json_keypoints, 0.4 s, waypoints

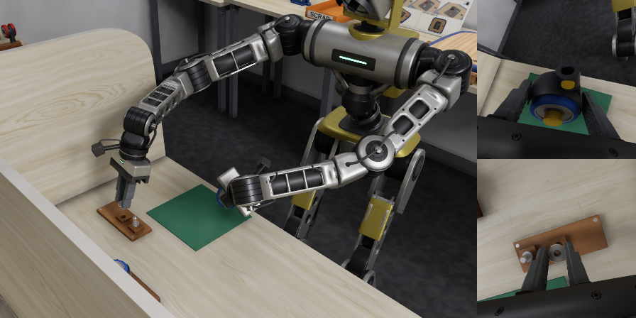R 616 -332 67, 30 -8 -95, -26 -97 0, 24. L 426 -140 65, -54 -59 -60, -2 72 -69, 68. Camera 1272 494 835, -68 -50 -53, -60 80 2
{"right": {"points": [580.7, -322.1, 181.1, 621.9, -311.0, 66.9, 610.5, -353.1, 67.0]}, "left": {"points": [490.2, -68.9, 136.9, 424.7, -107.7, 34.0, 426.5, -171.7, 95.1]}}

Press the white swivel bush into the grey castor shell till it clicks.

{"right": {"points": [524.4, -284.0, 226.9, 561.6, -271.4, 112.5, 559.9, -301.9, 112.7]}, "left": {"points": [490.7, -59.6, 126.6, 414.7, -113.2, 41.7, 439.3, -168.0, 88.5]}}
